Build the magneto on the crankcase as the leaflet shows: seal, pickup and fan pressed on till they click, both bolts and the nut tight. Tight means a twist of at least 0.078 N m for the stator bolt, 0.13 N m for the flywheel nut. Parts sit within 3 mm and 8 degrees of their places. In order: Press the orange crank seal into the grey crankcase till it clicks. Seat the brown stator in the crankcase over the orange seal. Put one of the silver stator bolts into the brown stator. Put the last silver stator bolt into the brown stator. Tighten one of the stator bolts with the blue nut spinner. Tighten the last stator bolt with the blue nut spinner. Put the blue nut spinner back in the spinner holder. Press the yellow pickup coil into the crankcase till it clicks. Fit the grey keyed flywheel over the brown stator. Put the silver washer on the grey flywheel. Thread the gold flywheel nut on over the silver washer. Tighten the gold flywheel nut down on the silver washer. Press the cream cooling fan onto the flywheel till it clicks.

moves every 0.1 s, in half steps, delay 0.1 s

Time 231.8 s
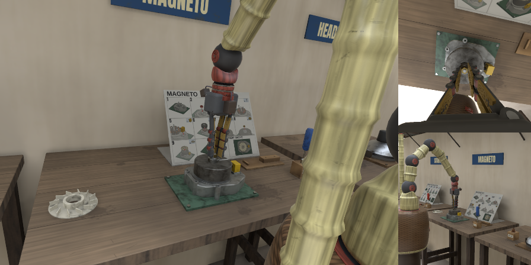C517 R519566427500600499577501563025e554419365

R501498496500494500500
R504496497500456500500
R504496497502416500500
R504496497502396500500
R502496498500392500500
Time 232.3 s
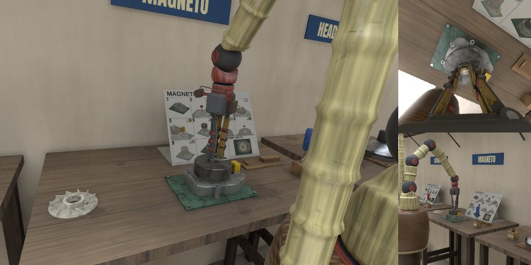C517 R519566427500600500545500590026e554419365

R502496500500394500500
R502498500500394500500
R502496498500392500500
R502496498500392500500
R504496499500394500500
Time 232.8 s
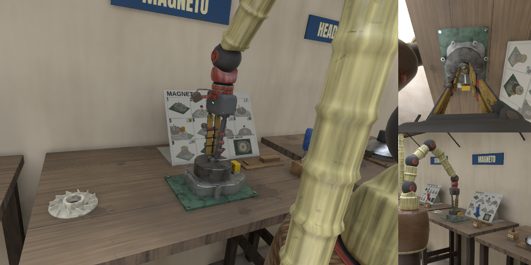C517 R519566427500600500448500585026e554419365

R504496499500394500500
R502496498500392500500
R502496498500392500500
R502496498500394500500
R502496500500394500500
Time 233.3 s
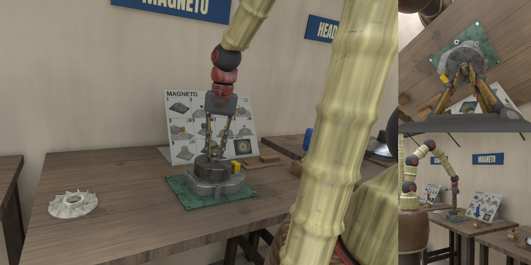C517 R519566427500600500400500492026e554419365

R502496500500392500500
R502496498500392500500
R502496498500394500500
R502496498500394500500
R502498498502392500500
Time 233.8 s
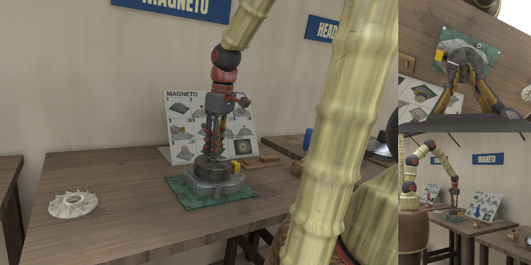C517 R519566427500600499454500411026e554419365

R502498498502392500500
R502496498500394500500
R502496498500394500500
R502496498500394500500
R502496498500392500481
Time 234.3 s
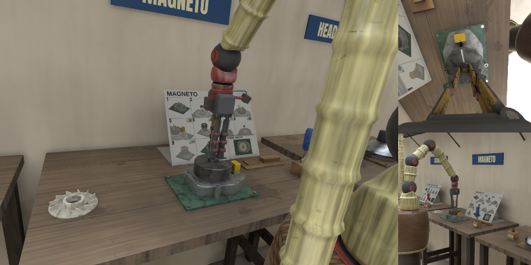C517 R519566427500600500550500413026e554419364

R502496498500392500500
R504496497500400500500
R504496497500438500500
R502496498500478502500
hold
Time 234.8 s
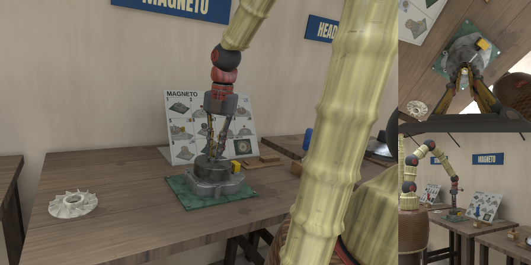C517 R519566427500600500594500465017e554419364

hold
R502496500500546500500
R502496500500590500500
R502496500500606500500
R502496500500606500500
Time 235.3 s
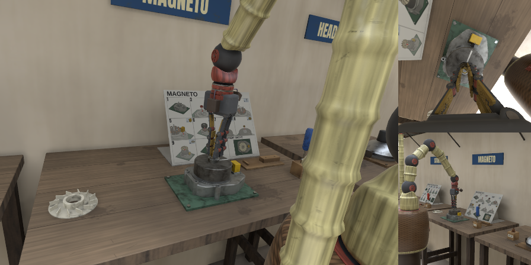C517 R518566427500600500563500422016e554419364

R502496500500606500500
R502496500500608500500
R502496500500608500500
R502496500500608500500
R502496500500608500500
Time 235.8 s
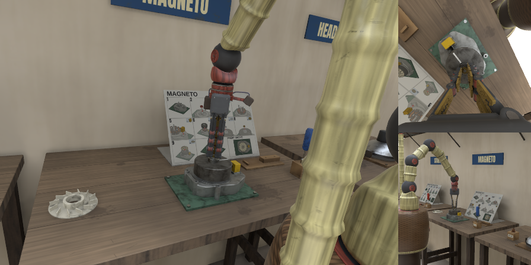C517 R519566427500600500468500405016e554419364

R502496500500606500500
R504496499500606500500
R504496499500608500500
R504496499500608500500
R504496497500606500500
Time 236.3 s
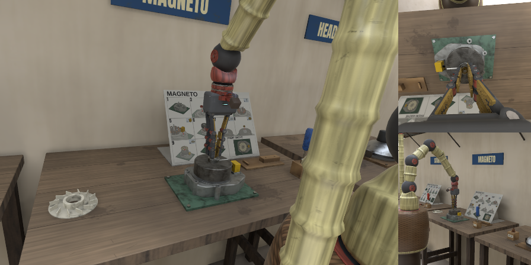C517 R519566427501600499403500476016e554420365

R502496498500606500500
R502496498500608500500
R502496498500608500500
R502496498500608500500
R502496498500606500500
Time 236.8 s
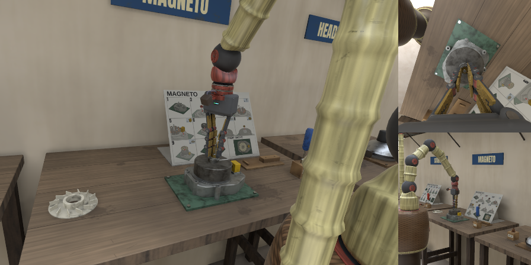C517 R519566427500600499428501570016e554420365

R502496498500606500500
R502496498500608500500
R502496498500608500500
R502496498500606500500
R502496498500606500500
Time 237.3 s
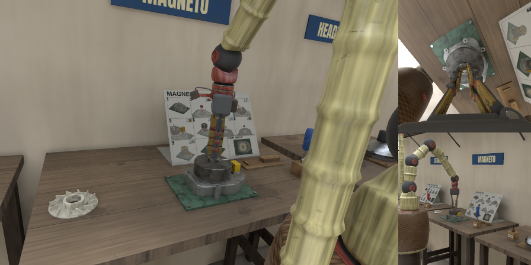C517 R519566427500600499520501598016e554420364

R502496498500608500500
R502496498500600500500
R502496500500562500500
R502496500500522500500
hold
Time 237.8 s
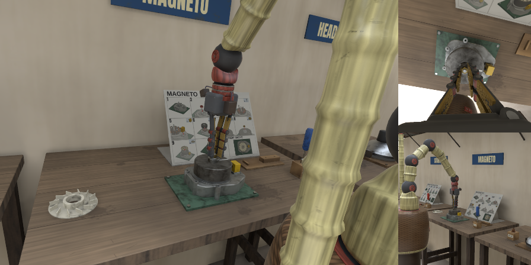C517 R519566427500600499577501563016e554420364

hold
R502496500500500500510
hold
hold
hold
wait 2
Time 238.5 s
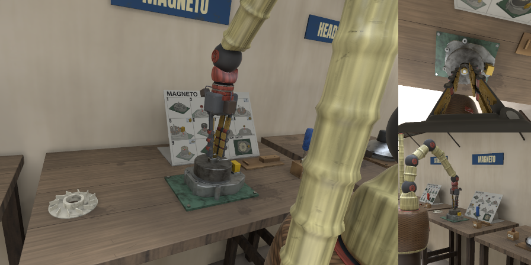C517 R519566427500600499577501563026e554420364

R503496495502492500500
R502496498502456500500
R502496498500416500500
R500498500500396500500
R500498500500394500500
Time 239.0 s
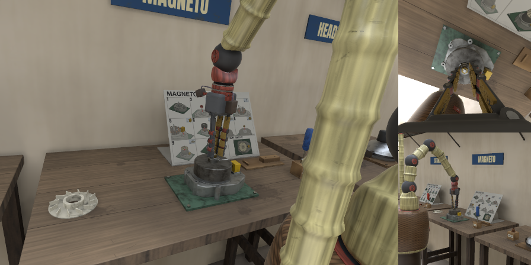C517 R519566427500600500553500585026e554420364

R502496498500394500500
R501496496500392500500
R503496495500392500500
R503496495500392500500
R501496496500394500500
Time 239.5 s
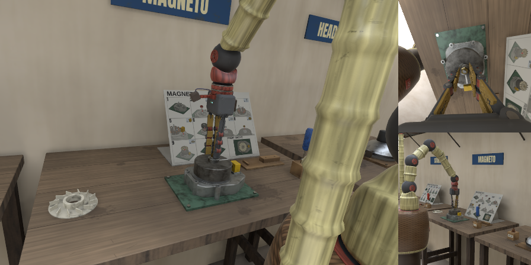C517 R518566427500600500448501585026e554420364

R502498498500394500500
R504498497500392500500
R506496497500392500500
R506496497500394500500
R506496497500394500500
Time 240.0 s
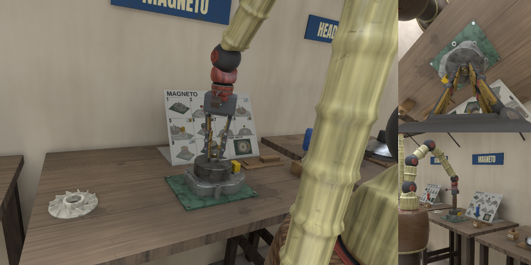C517 R519566426500600500400500501026e554420364

R506498497500394500500
R504496499500392500500
R504496499500392500500
R504496501500394500500
R506498501502394500500
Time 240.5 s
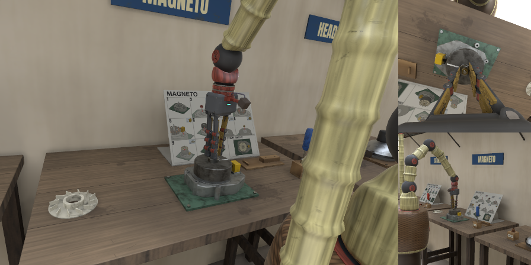C517 R519566426500600499437500422026e554419364

R504498501502392500500
R504496501500392500500
R503496504500394500500
R501496504500394500500
R500496502500392500481
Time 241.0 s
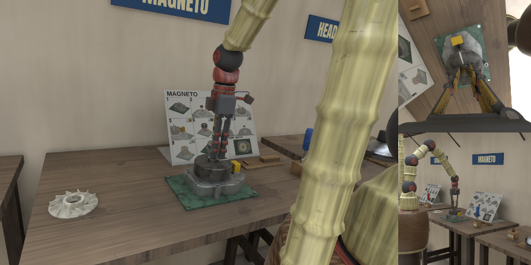C517 R520566428500600500541500409026e554420365

R500496502500392500500
R498496502500400500500
R500496500500438500500
hold
R502496500502498502500
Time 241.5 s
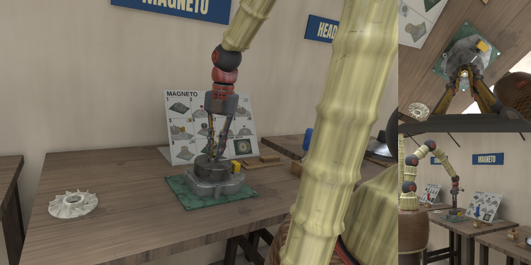C517 R519566428500600499594499465017e554420365

hold
hold
R504496497500544500500
R506496497500588500500
R505496495500604500500
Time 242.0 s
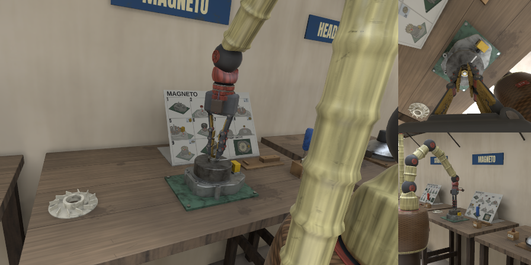C517 R520566428500600500583500445016e554420365

R505496495500606500500
R505496493500606500500
R503496493500606500500
R501496494500606502500
R501496494500606502500
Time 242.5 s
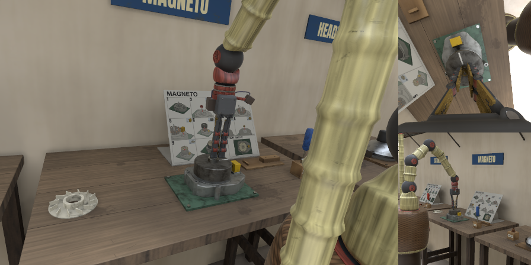C517 R520566427501600500510500400016e555420364

R499496494500606500500
R499496494500606500500
R497496496500606502500
R497496496500606502500
R497496496500606502500
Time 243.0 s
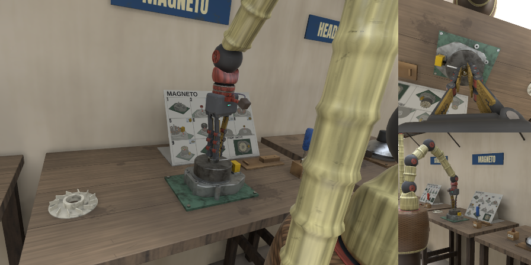C517 R520566425501600499416500446016e554420363

R496496499500606502500
R496496499500606500500
R496496501500606500500
R498496500500604500500
R498498502502604500500
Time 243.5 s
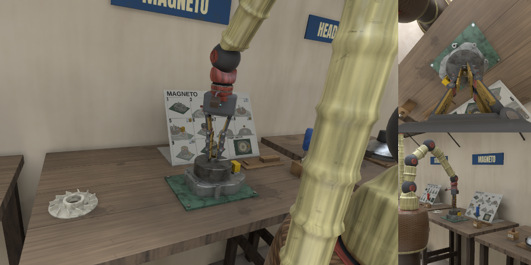C517 R518566425501600499409501541016e554420364

R498498502502606500500
R499498504500606500500
R501498504500606500500
R503498504502606500500
R503498504502606500500
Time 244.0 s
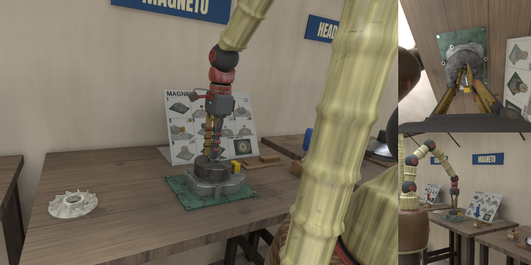C517 R517566427500600499484501599016e553420365

R503498504500600500500
R502498502500566500500
hold
hold
hold
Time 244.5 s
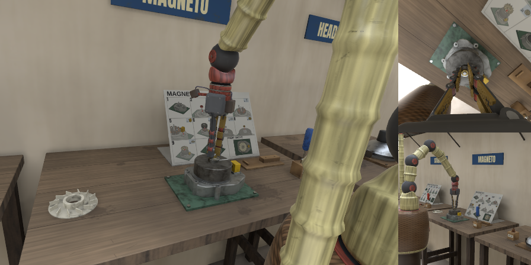C517 R517566427500600499539501592017e553421365

R502496498502502502510
R502494498502502502508
R502494498500502500500
hold
hold
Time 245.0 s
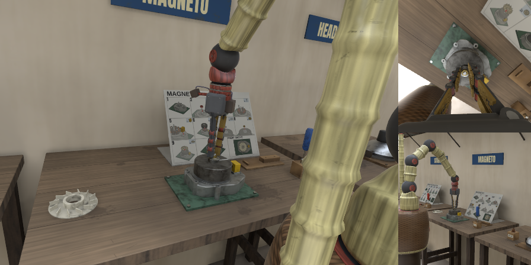C517 R517566427500600499540501592026e553420365

hold
hold
hold
R500472498504500501534e506502485
R491452495509498505500
R471458485514498508500
